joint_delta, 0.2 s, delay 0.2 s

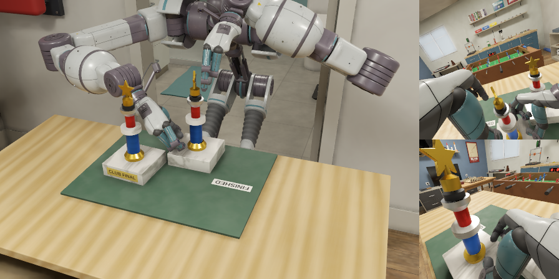R joints 120 39 -83 107 -91 42 -131, 721 98 904, -31 54 -78, 86 50 1, 23, tips 24 28 133, 25 88 135, 9 55 93. L joints 122 53 -56 133 56 -102 83, 664 156 1082, 28 -14 -95, -94 -24 -24, 49, tips 23 -10 153, 21 -106 154, 9 -54 93. Torso joints 273. Camera 1710 580 1558, -80 -32 -51, -36 93 -1

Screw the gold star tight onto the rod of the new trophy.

R498499498499498498500501t500500500i500500500m500500500 L624462365531458401532500t499501500i500501500m500500500 T503
